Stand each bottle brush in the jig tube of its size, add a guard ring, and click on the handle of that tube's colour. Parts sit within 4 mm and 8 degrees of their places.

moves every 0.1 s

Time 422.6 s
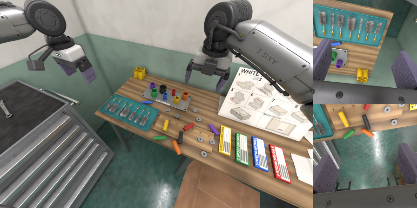C550 R533568327500600500591500458094e571543257 L422568339500600500410500543094e365529281

hold
R500498500 L500498500
R500493500e500493500 L500493500e500493500
R500486500e500485500 L500485500e500485500
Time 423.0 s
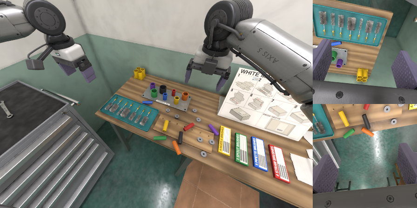C550 R533566327500600500591500458094e570542258 L422567339500600500410500543094e365529281

R500480501e500480500 L500479500e500480500
R500475500e499478500 L500476500e501478500
R500475500e499478500 L500476500e501477500
R500477500e499478500 L500477500e501478500
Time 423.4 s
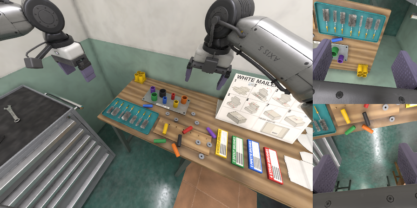C550 R540561329500600500591500458094e577538259 L430561340500600500409500542094e372524282

R500480500e500479500 L500479500e500480500
R500481500e500480500 L500480500e500480500
R500481500e501481500 L500481500e500480500
R500480500e500480500 L500480500e500480500
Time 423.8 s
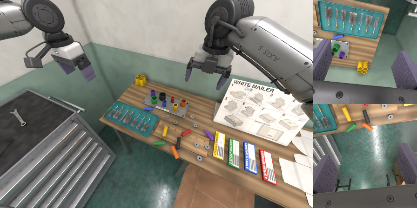C550 R541559330500600500591500459094e579536261 L430559340500600500409500541094e374522282

R501479500e500479500 L500480500e500480500
R500481500e500480500 L500481500e500480500
R500481500e501481500 L500482500e500480500
R500483500e501482500 L500483500e499481501
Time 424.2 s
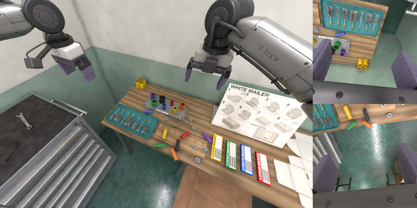C550 R541562327500600500591500458094e579539258 L430563338500600500409500542094e373525280

R500487500e502484500 L500487500e499484501
R500494500e502491500 L500494500e499492501
hold
hold
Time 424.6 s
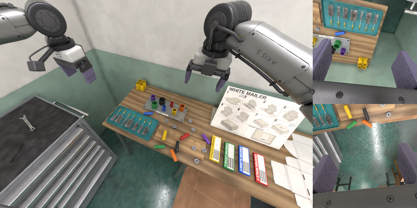C550 R541565328500600500590500457094e578540258 L430566340500600500410500543094e372527282

hold
hold
hold
R500500500 B500500495
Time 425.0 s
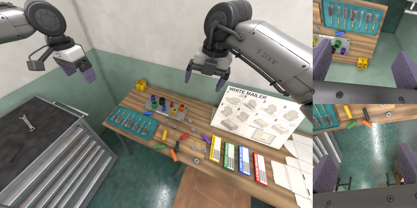C550 R541565328500600500590500457094e578540258 L430566340500600500410500543094e372526282

B500500484
B500500470
B500500458
B500500447
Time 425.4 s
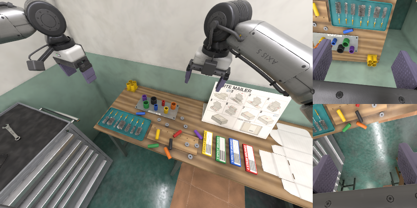C550 R539566329500600500591500458094e576541259 L428567340500600500409500542094e370527283

B500500439
B500500432
B500500428
B500500426
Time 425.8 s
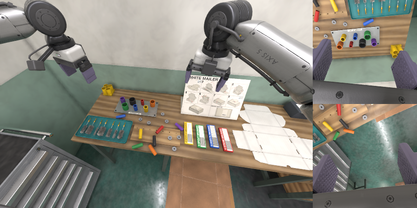C549 R540564329500600500591500458094e578539259 L429564340500600500409500542094e372525282

B500500427
B500500431
B500500437
B500500445
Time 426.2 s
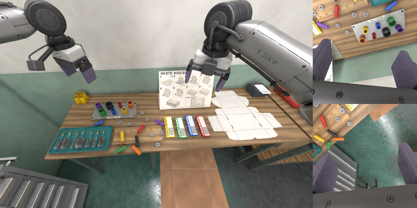C550 R544565327500600500590500457094e580540259 L434566340500600500410500543094e374526281

B500500456
B500500467
B500500480
hold
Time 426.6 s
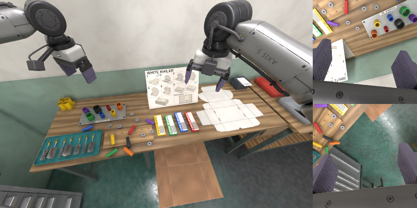C551 R542567325500600500591500458094e579542256 L431568337500600500409500542094e373528279

hold
hold
hold
hold
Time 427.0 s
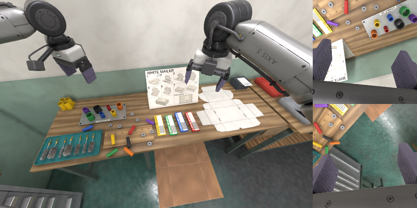C551 R541567325500600500591500458094e579542256 L430568337500600500409500542094e373528279

L498503500500503500460
L494509499500507500460
L487522498500516500460
L480534498500525500500
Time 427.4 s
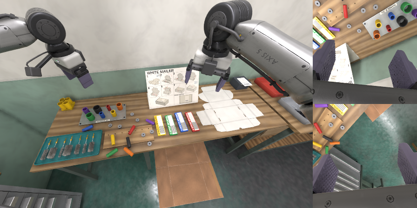C551 R541567325500600500591500458094e579542256 L426574336500600500418500558080e370533279

L475542497500532500460
L472546496500536500460
L471548496500537500462
L471549496500537500500
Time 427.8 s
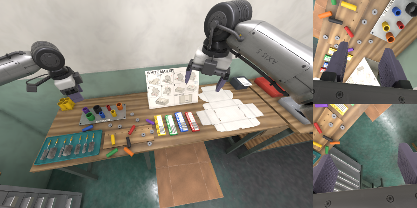C551 R541567325500600500591500458094e579542256 L414595335501600500460500592045e359553276

L471549496500537501500
L471548497500537501500
L472547497500537500500e491564484
L471549496500537500500e495560481
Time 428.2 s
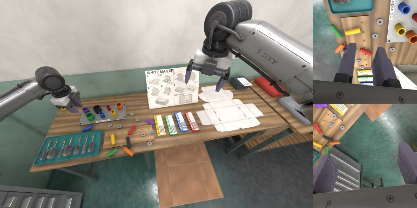C551 R541567325500600500591500458094e579542256 L401616334501600500515500599028e353580270

L470549496500537501500e498553479
L470548496500537501500e499542478
L471547497500537500500e498529478
L470548497500538500500
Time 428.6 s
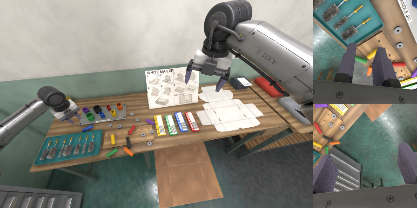C551 R541567325500600500591500458094e579542256 L390635332501600500560500580028e352599260

L470548497500538500500
L471547496500536500500
L474544497501534501500
L477538497501530500500
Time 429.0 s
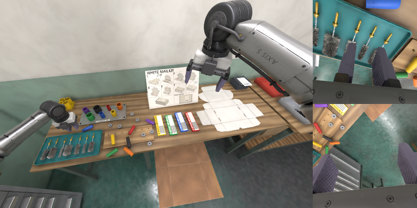C551 R541567325500600500591500458094e579542256 L376658330500600500595500531028e351605253

L485524498500520500500
L492512499500510500500
L497504501501504500500
hold
